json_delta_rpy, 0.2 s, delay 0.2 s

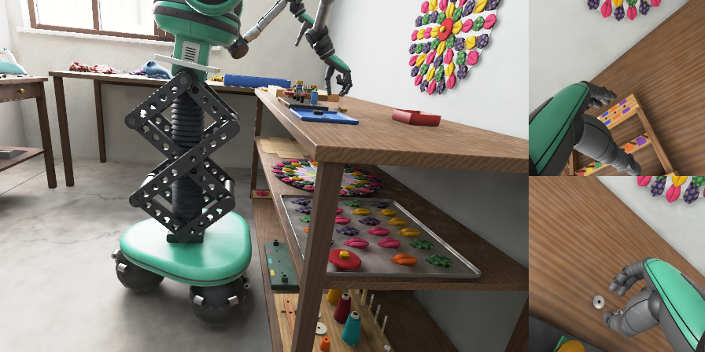R 513 36 864, 0 1 -100, 100 -1 0, 31, tips 15 24 124, 24 69 125, 7 70 126, -10 40 66, -22 39 59. L 469 392 1050, 0 0 -100, -100 0 0, 96, tips 15 12 123, 21 -106 124, 4 -106 125, -13 -107 122, -28 -104 102. Base. Camera 119 -1169 916, 12 94 -31, 99 -10 9

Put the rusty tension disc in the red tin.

{"right": {"position": {"x": -48.0, "y": -14.7, "z": 13.5}}}
